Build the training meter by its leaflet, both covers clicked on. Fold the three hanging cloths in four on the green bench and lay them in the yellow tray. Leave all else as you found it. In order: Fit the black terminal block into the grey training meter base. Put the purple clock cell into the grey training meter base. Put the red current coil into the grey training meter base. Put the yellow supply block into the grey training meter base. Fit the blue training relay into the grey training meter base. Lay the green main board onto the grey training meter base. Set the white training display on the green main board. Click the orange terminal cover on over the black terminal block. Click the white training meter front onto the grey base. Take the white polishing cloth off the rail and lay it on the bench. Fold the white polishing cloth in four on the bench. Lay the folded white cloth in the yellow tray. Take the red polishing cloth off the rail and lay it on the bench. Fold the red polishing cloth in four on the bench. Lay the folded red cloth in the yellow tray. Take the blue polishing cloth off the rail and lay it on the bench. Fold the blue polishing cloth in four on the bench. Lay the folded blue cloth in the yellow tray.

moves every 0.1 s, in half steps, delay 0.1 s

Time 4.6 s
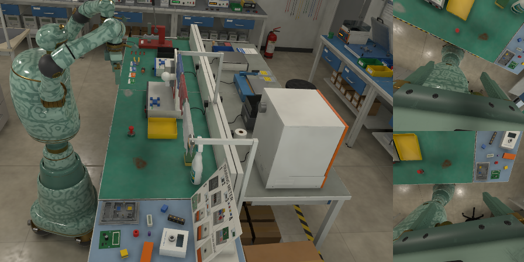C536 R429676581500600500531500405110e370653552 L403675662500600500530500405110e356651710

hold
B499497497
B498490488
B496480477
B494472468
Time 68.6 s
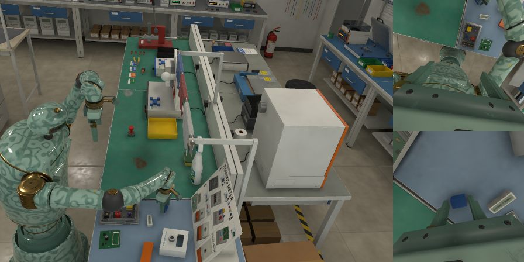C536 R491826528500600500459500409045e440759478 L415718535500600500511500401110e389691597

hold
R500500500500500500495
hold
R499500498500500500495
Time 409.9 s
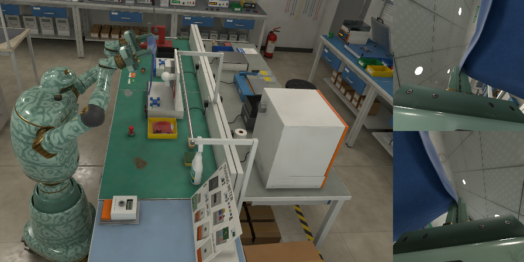C536 R465652602592463510463407496002e413696528 L459652655592463510537593504002e395718705

L498500504 B500461500
B500470500
B500481500
hold
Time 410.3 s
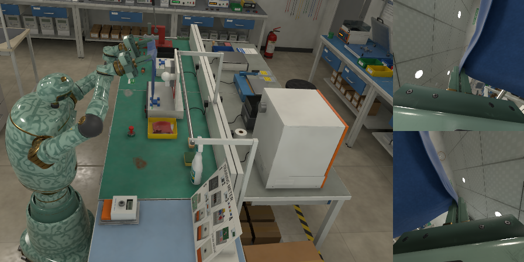C536 R467652589592463510463407496002e415696517 L461652643592463510537593504002e397718694

R497498507
hold
hold
hold
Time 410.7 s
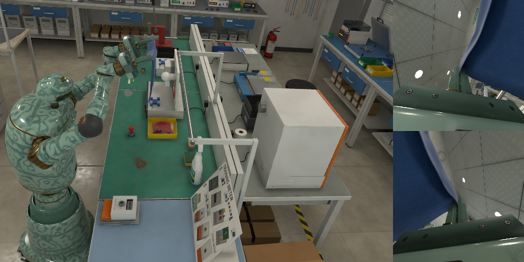C536 R467652590592463510463407496002e415696515 L461652643592463510537593504002e397718692

hold
hold
R498516504500500503500 L498516504500500503500
R500534503500500507500 L499534506500500507500
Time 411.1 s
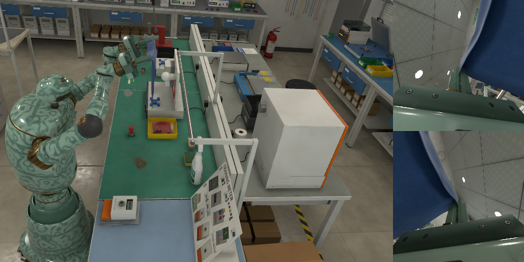C536 R467652589592463510463407496002e415696515 L461652643592463510537593504002e397718692

R502554506498500511500 L501552509498500511500
R501564509498500514500 L501564512498500514500
R501570509499500516500 L501572512499500516500
R501572509499502516500e511514502 L500574510499500516500
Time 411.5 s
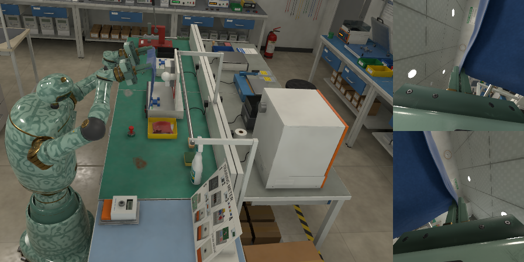C536 R467664591595471511471404497002e417699515 L461664645595470510530595503002e396722696

R501572509499502516500 L500572510499500516500
R500572510499500516500 L501572512499500516500
R501572509499500516500 L501572512497500517500
R501572509499500516500 L501572512497500517500e485522520
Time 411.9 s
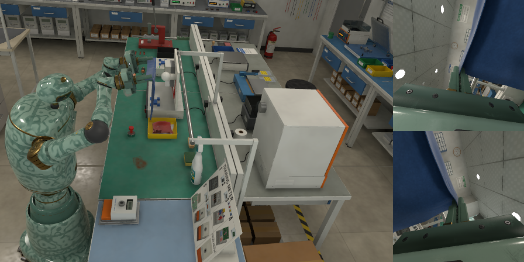C536 R467679593598481511481402497002e420703516 L461679647598481510519598502002e394729700

R501572509499500516500 L500572510499500516500e482518520
R500572510499500516500 L499572513499500516500
R501572509498500514500 L499572513499500516500
R501572509498502514500e510514510 L501572512500500517500
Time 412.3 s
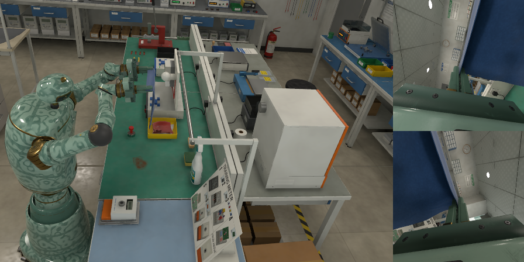C536 R468695595599492511492400499002e423707517 L462695649599492511508600501002e391734705

R503572510498502518500e510514510 L501572512498498518500
R501572512498500518500 L501572512498498518500
R503574510498500521500 L501574512498500521500
R504574509496500522500 L503574510498500521500
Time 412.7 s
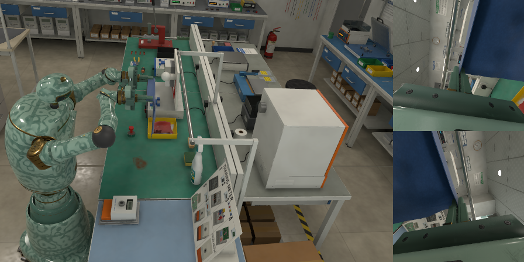C536 R468710597599504511504400500002e426711520 L462710652599504511496600500002e388739708

R503572510496500522500 L502574513496500522500
R501572512498500521500 L502572513497500524500
R504572512499500523500 L502572513497500524500
R504572512499500523500 L501574512499500523500
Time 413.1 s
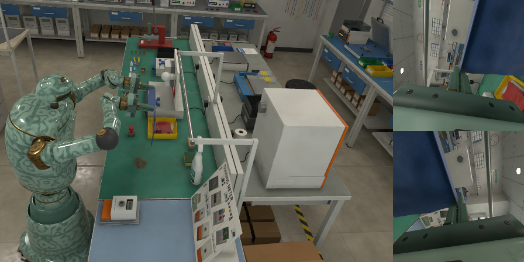C536 R469728600597522511522402502002e429717523 L463728655597522510478597498002e384744711

R503574510496500522500 L501574512498500521500
R501574512496500522500 L501572512498500521500
R501572512498500521500 L501572512496500522500
R501572512499500523500 L500572514497498524500
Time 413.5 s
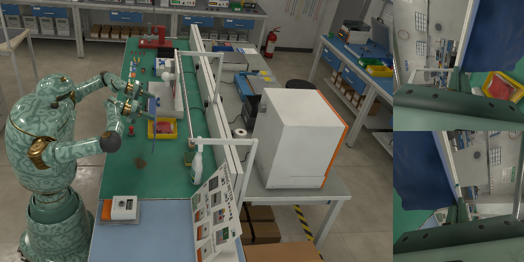C536 R470744603592537510537407504002e431723525 L464743657592537510463593496002e381748713

R501572512499500523500 L499574513499500523500
R501570512498500521500 L501570512498500521500
R501556509497500517500 L500556510497500517500
R499538506498500511500 L499538506499500513500
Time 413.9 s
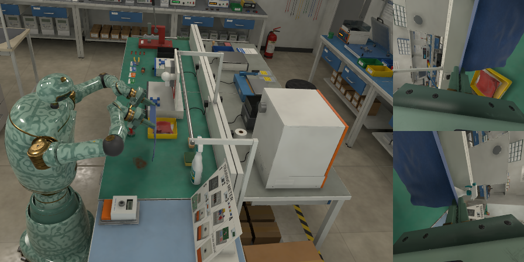C536 R470757605586549510549413505002e432728527 L464757660586550509451587495002e380751714

R498518501499500506500 L498518504500500507500
R498504501500500503500
hold
hold
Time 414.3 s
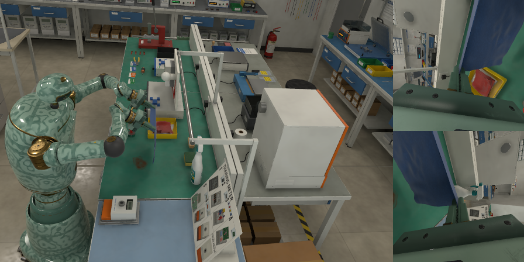C536 R470761605584553509553415506002e433731528 L464761660584553509447585495002e379752714

R499498498 L499498498
hold
hold
hold
R496508498500500503500 L496508501500500503500
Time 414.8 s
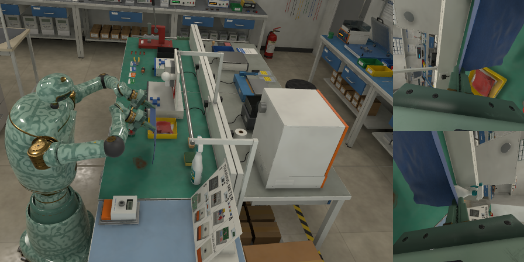C536 R470760605584553509553415506002e433731528 L464760660584553509447585494002e379752714

R492520499501500504500 L493518500
R489530498500500507500 L490530500499500506500
R490536500499500508500 L490536500499500508500
R497540500497500510500 L494540499498500511500
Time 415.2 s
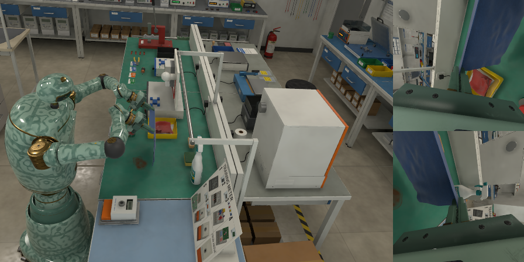C536 R469765605582556509556417506002e433732528 L463765660583556509445583494002e379753714

R504540499498500511500 L502542499499500513500
R513538501499500513500 L513538501499500513500e511502495
R518534502499500513500 L518536502499500513500
R521532502500500510500 L521532502498500511500
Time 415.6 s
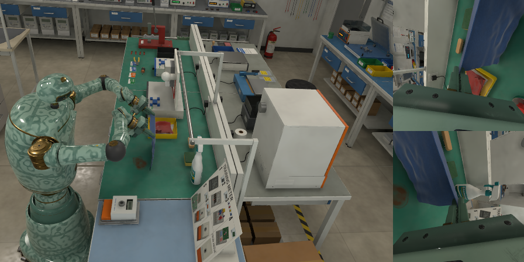C536 R471775606576564508564423507002e434738529 L465775660577564508437577493002e380755713

R524530503499500508500 L522532504499500508500
R524532503499500506500 L524530503499500506500
R527528503500500503500 L527528503
R527528503 L527528503501500502500
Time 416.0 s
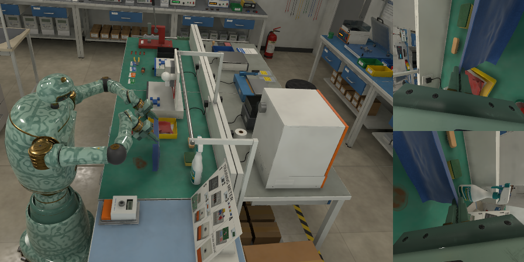C536 R476781606574567508567426507002e435743529 L470781661574567508433574493002e383757711

R527526503501500502500 L527526503
R527526503 L527526503
R528526502 L528526502498500501500
R528528502 L527526503
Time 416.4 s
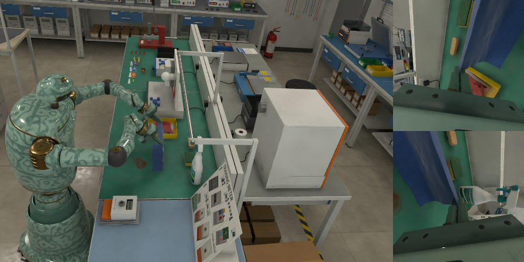C536 R482787607573568508568427507002e435746530 L476787662573568508433574493002e385760710

R530526504498498501500 L527526503500500503500
R528526505500500503500 L527526503
R527526503 L530526504
R527526503 L528528502
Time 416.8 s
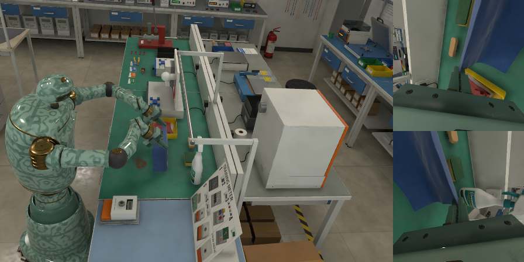C536 R488793608572569508569428507002e435750532 L482793662572569508432573493002e388762707

R527526503 L527528503
R528526502501498502500 L527526503500500503500
R528526502 L527526503
R528526502 L528526502
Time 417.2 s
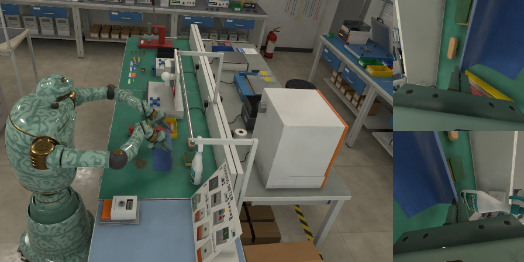C536 R495799608571570508569428507002e434755535 L489799663571570508431572492002e392766703

R527526503498500501500 L527526503
R525528504 L527526503
R521528502501500502500e497508517 L521528502500500503500
R503524500 L503524500
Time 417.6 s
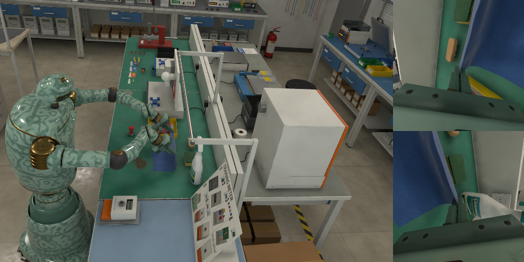C536 R500805609570571508570429508002e433757538 L494805664571570508430571492002e394768700

R482518498 L480518499
R465514495 L463512497
R459510495 L459510495
R459510495 L459510495
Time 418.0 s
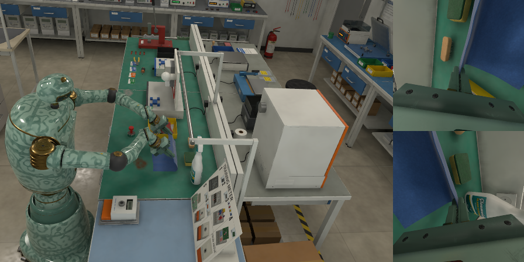C536 R495809608571570508570429508002e433759536 L489809663571570508430571492002e391770702

R462512495 L460514496
R463516497 L460516496
R465518495 L465516495
R472516495 L472516495
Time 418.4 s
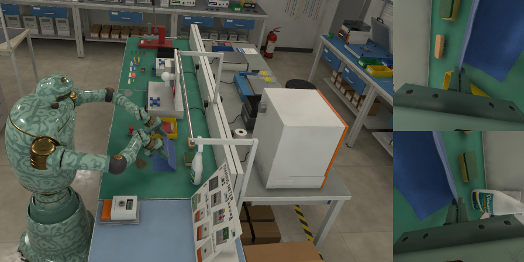C536 R487812607571570508570429507002e433761533 L481812662570571508430571492002e386771705

R480510497 L480510497
R489504498498500501500 L489506498
hold
hold
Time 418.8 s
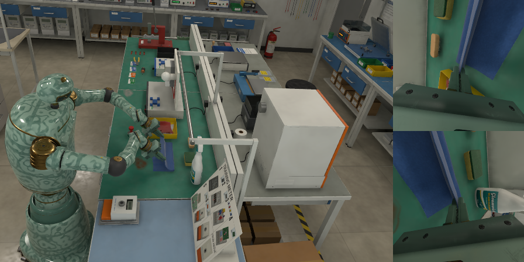C536 R485814607570571508570429508002e433762532 L479814662570571508430571492002e385772706

hold
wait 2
R496502498 L496500498
R492506496 L492504496
R488510494 L488508494
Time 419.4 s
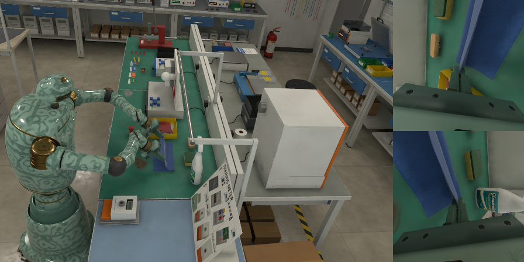C536 R484815607570571508570429508002e433763532 L478814662570571508430571492002e385772706

R487512492 L487510492
R486512490 L484510492
R486514490 L484512492e497500502
R486514490 L484512492
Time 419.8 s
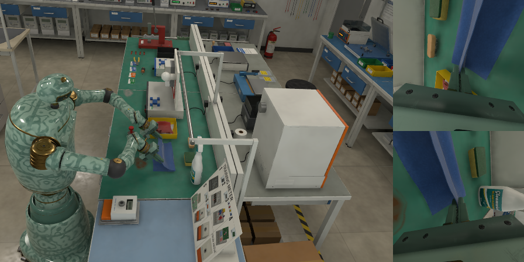C536 R482817605570571508570429508002e433764531 L476816660570571508430571492002e384773706

R485514493e499502496 L487512492
R485516493 L485514493
R487516495500502500500 L487514495
R487516495 L487514495
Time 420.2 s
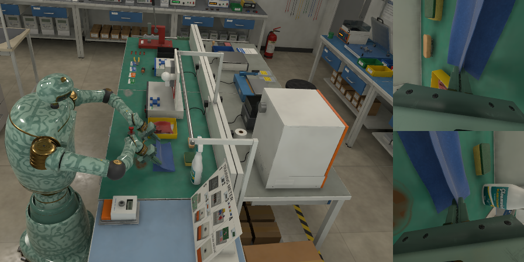C536 R479820604570571508570429508002e433765529 L473819659570571508430571492002e383774706

R488516496 L489516495
R487516495 L489516495
R489516495 L489514495
R492512496 L490512497
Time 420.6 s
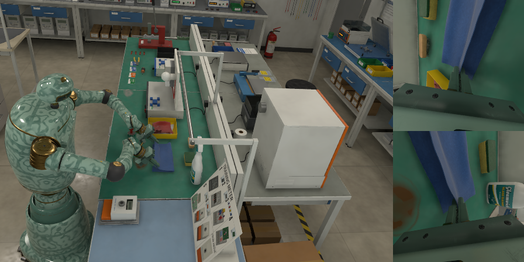C536 R476824603570571508570429508002e432767529 L471823658570571508430571492002e382776706

R493510497 L492508499
hold
L497500500
L500500500
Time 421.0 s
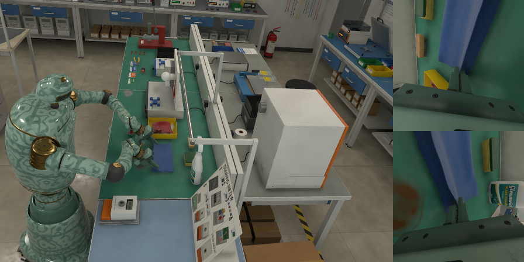C536 R475826603570571507570429507002e432769528 L470825658570571508430571492002e381776706

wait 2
R496496498
R492494499 L497496500
R490494497
R492494499
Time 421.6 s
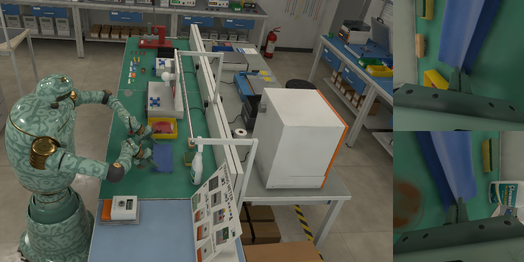C536 R474825602570571508570429508002e432769528 L469824657570571508430571492002e381776706

R496496498
hold
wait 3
R497498500 L498494501
R497498500500500500516 L498492501500498500516
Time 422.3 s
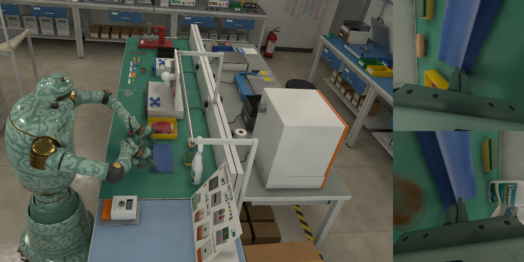C536 R474825602570571508570429507002e432769528 L469824657570571508430571492002e381776706

hold
R500498500 L499498498500500500500
hold
R497498500 L496498498
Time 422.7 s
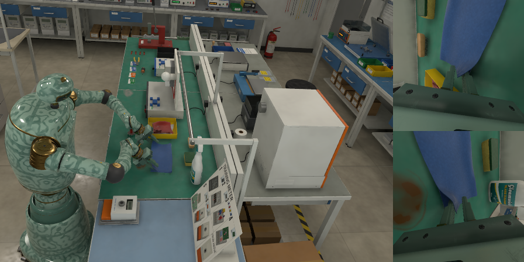C536 R473825602570571507570429507018e432769527 L469823658570571508430571492018e381776706

R484496499 L486496498
R470492496 L473492497
R461484491 L464484498497494502500
R464478487500500500503 L464478498493488505504
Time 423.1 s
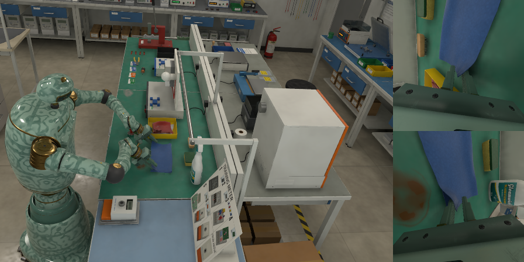C536 R471824602570571508570429507018e432769527 L467823657570571508430571492018e380776707

R476472483e504484482 L476474497489478508500
R484470482500500497500e504480482 L488474501485472510500
R492470481 L497472502482468513500
R495472479500500497503 L500474503483468514505
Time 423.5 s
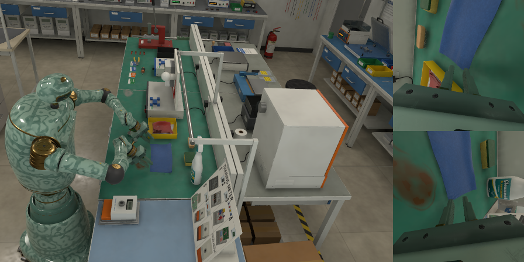C536 R465818599571570508569428507021e432766523 L461818657565575512429566477022e380775708

R498470477499500496500 L504476502485468513500
R501470474499500496500 L506482501484468512500
R503474473499500496500 L507486500482470513500
R505476469501500494500 L506492501482470513503
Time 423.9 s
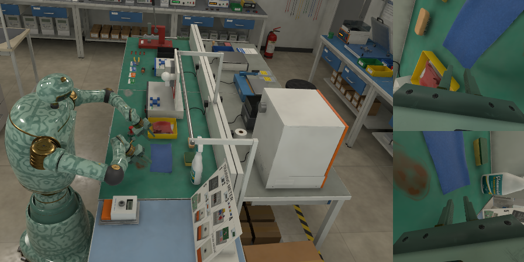C536 R465812594573568508568427507024e433763518 L462813658555582516431555453027e385773705

R508476467501500494500 L507494503484468512500
R509476464501500494503 L508494501484468512500
R509476464501500494500 L510494500484468512500
R509478464501500494500 L509496499482468513503
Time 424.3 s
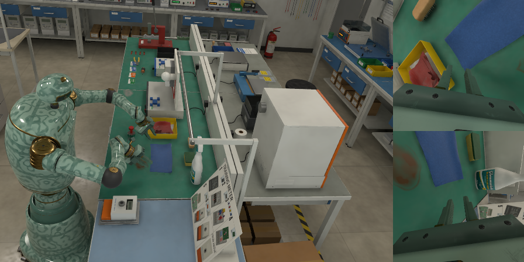C536 R466807587575565509565424507024e432761511 L464812658543589516440541432030e390771702

R510478466499500496500 L510496500482470513500
R512478465499502496500 L510496500484470512500
R510476466501502494500 L510498500484468512500
R509478464501500494500 L509500499484468512503
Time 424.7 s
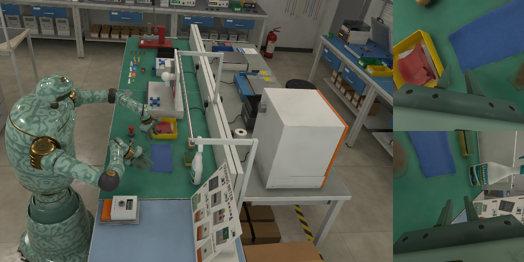C536 R469803580578563509562422507027e431758503 L466811658532594512454527415033e394769699

R509478464501500494500e491482463 L510500500484470512500
R511478460501500494500 L513500501484470512500
R514476454500500493500 L517500500484470512500
R516474447501500492503 L523502501484472512503
